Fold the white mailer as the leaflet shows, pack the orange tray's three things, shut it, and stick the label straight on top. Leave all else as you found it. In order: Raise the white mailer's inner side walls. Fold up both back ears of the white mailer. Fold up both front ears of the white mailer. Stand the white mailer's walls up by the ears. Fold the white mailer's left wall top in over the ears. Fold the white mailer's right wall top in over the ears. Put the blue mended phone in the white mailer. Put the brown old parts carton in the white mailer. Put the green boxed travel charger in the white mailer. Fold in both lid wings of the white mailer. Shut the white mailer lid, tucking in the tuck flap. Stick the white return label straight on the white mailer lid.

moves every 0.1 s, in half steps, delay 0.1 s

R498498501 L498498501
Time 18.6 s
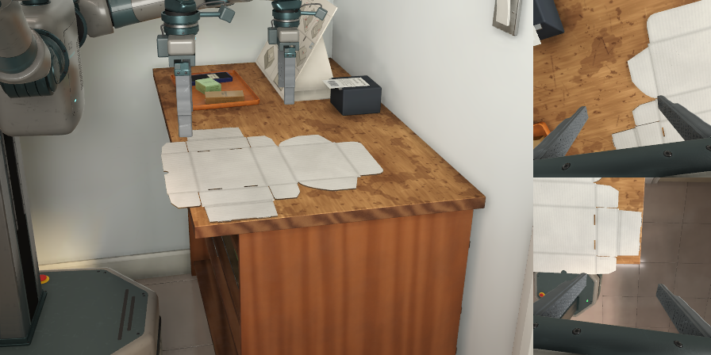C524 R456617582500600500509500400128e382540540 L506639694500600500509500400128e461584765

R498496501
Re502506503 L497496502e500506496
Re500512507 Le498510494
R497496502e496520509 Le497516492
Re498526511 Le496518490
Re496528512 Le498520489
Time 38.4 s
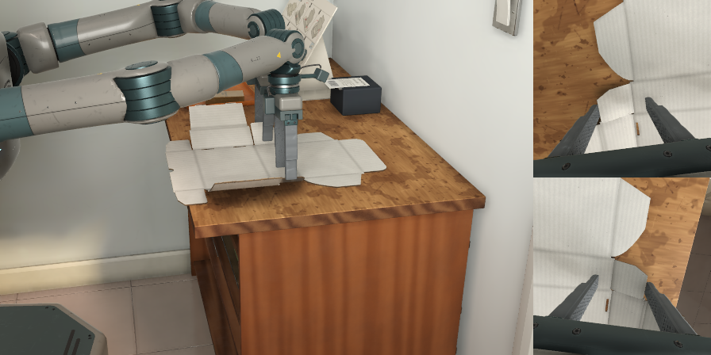C524 R504656615503599485520485403085e440594566 L492656677497599514520514403084e431594725

R504542469535500506500 L490542530467500493500
R505556466540500508500 L491554534460500492500
R500542486535500506500 L495542515465500494500
R495516508527500504500 L499516491473500496500
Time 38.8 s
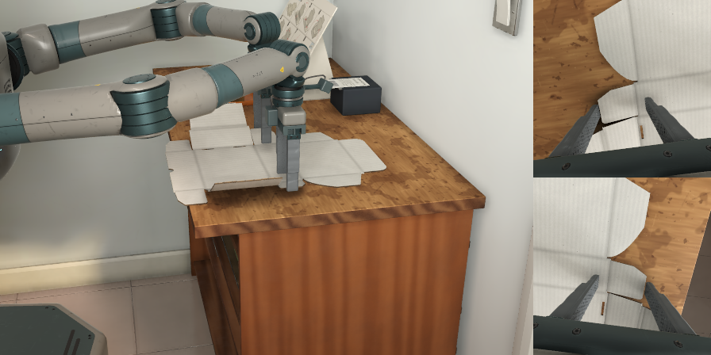C524 R505663610499600504520504402084e439601554 L491663681501600496521496402083e427602741

R492480524527500504500 L501482476473500496500e492512521
R491456527529500505500 L503454472471500495500e490500521
R492436531530500507500 L505436466470500493500e488496522
R490428544529500505500 L507428455470500493500e495492508
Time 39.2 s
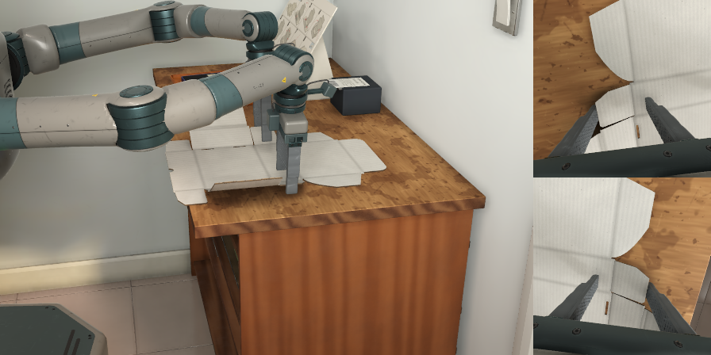C524 R504658614496598518520519404085e439602551 L491659678504598482520481404084e425602745

R487432551525500506500 L507432448474500493500
R487442551522500505486 L507442448478500495486
R488458548522500505500 L508456450478500495500
R487474546525500506483 L508474452476500496472
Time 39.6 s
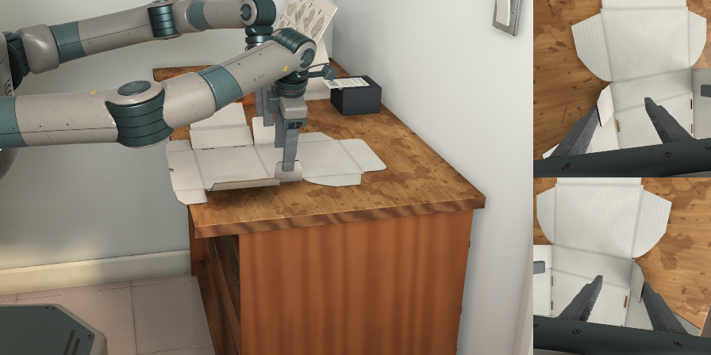C524 R503649622493595531519531407071e439600552 L493649670507595469519468407070e425601745

R488496545529500505500 L507494455471500495500
R489512542533500507484 L506512458467500493484
R491526539535500506500e501554483 L506526461464500492500
R491534534535500506488 L504536465464500492488
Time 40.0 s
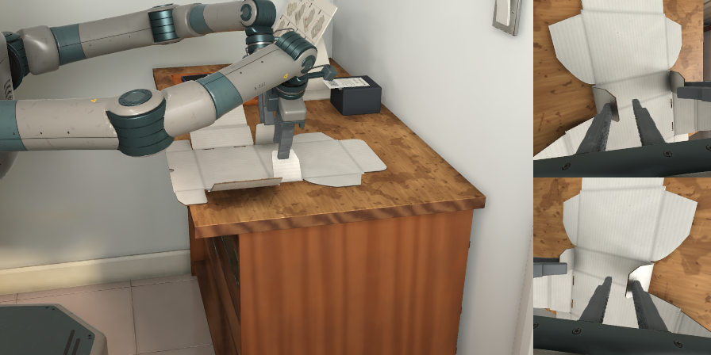C524 R501650629490588546518547414038e439606550 L494650663510588454518453414038e424607748

R492540529527500504500 L504540469473500496500
R491540527 L503540472
R494536520 L503536479
R494530513 L502530485
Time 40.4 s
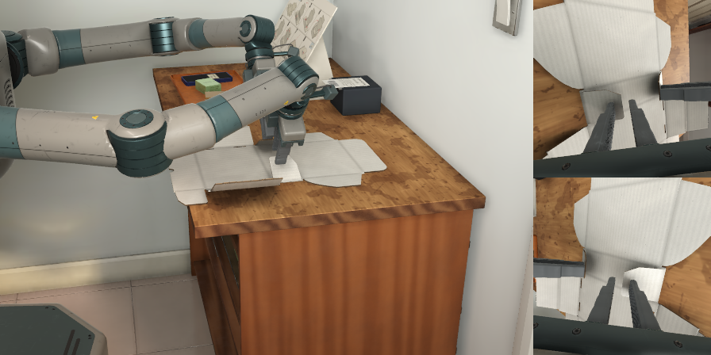C524 R500656633488582556517557419026e438614548 L495656658511582444517443420026e423615750

R495520508 L500520493
R496510505500500500497 L500510496499500498497
hold
L497500499
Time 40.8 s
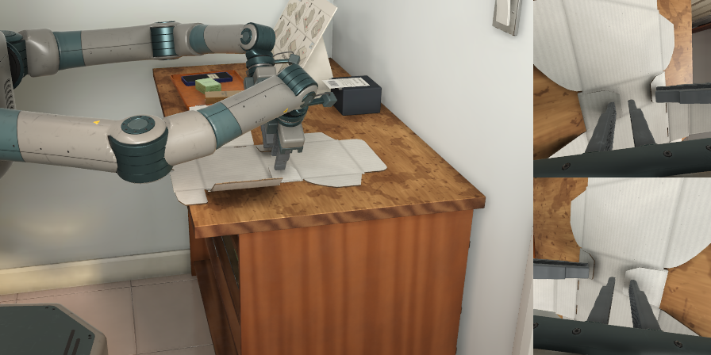C524 R500659634488582556517557420023e439615548 L496659657512582444517443420023e423617749

hold
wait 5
R498500497 L496496498
hold
hold
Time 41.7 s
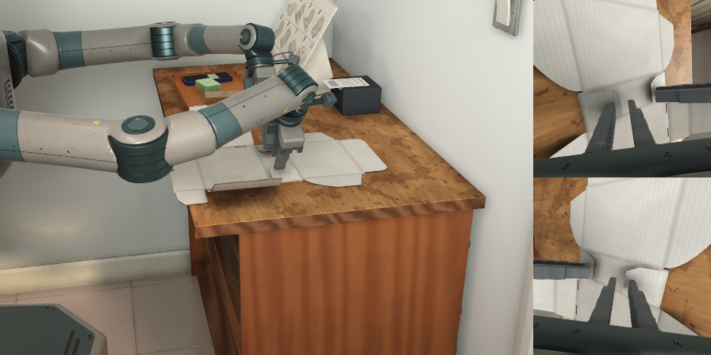C524 R500659634488582556517557420023e439616548 L495659657512582444517442420023e423617750

hold
L497498499
hold
hold
R498472497 L498472501
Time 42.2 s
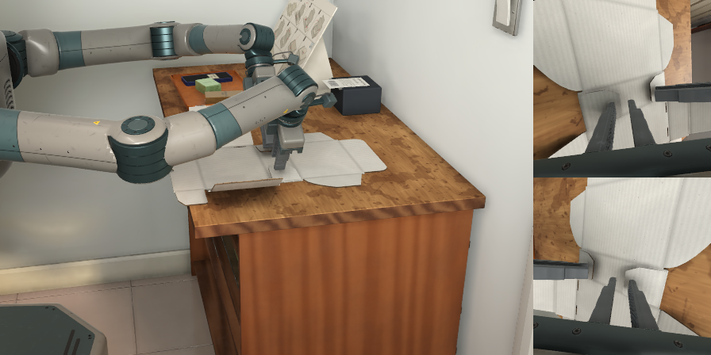C524 R500659634488582556517557420023e439616548 L495659657512582444517442420023e423617750

R498444494 L496444505503500501500
R498412482491500496500 L492412514511500502500e508436483
R494396468481500496504e499416517 L481396526521500503503e507414481
R478402450470500493500 L461404539532500506500e503404482
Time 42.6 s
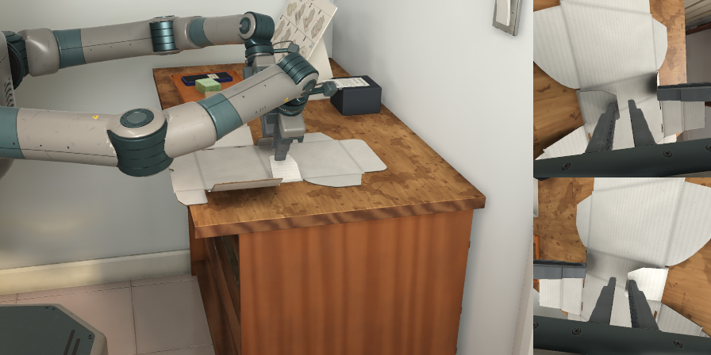C524 R500649632489584553517554418025e439609548 L495648659511584447517446418026e424609749

R459420436462500493512 L436420545538500507510
R433450424460500492500 L408450545539500509500
R411476417461500491512 L386474541539500509513
R396494415464500492500 L373494536536500508500
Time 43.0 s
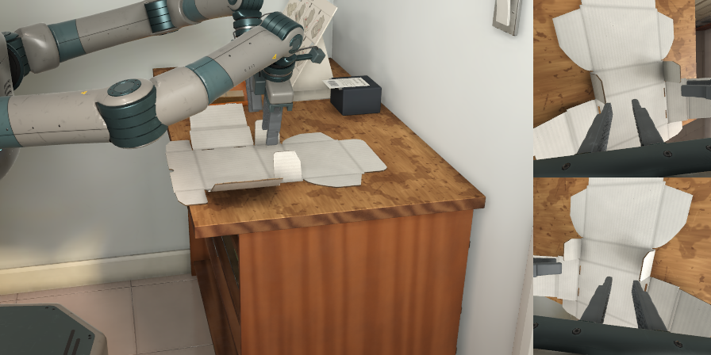C524 R492639621493594534519535408049e435596542 L483638666508593465519464409049e421597750

R387504415465500494512 L365506534536500508512e476460525
R385514419468500494500e460478421 L363516530533500507500e477468524
R384524422472500497507e460484426 L363524528529500508506e479474523
R386534428475500497500 L367534525526500507500
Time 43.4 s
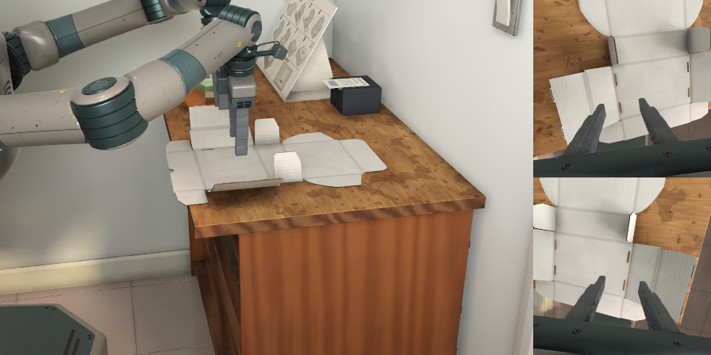C524 R475640608498598517520517404068e428592528 L461640670505598483520482404067e417591754

R392546434476500499507 L374544521523500507508
R409564446480498498500 L394564515520500506500
R429582462486498500508 L420582508513502506508
R454592480 L449592502
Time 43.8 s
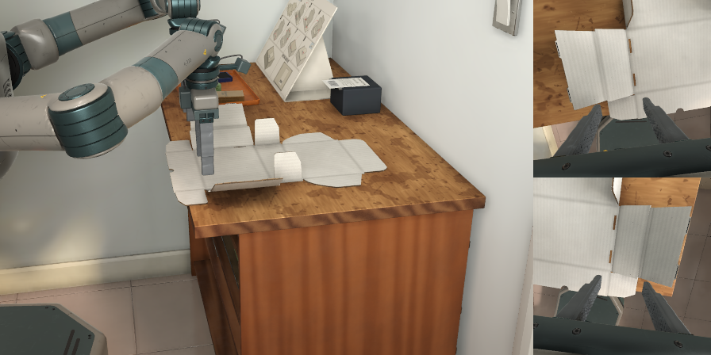C524 R459649598500600506520506402083e423594519 L444649673502600495521494402083e415591757

R471588492 L470592498
R486574500e501538490 L485574495
R491556501e502528496 L491558496500500500500
R494532502e502514499 L496534498
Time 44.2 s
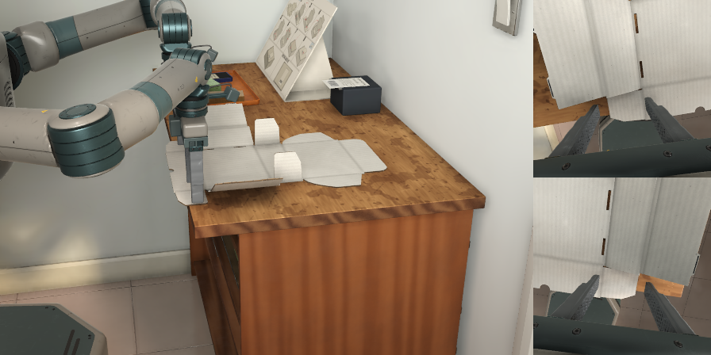C524 R456662597499600504521504402083e423600517 L441662673501600496520496402083e417598757

R496516500
hold
hold
R496502512 L499500487
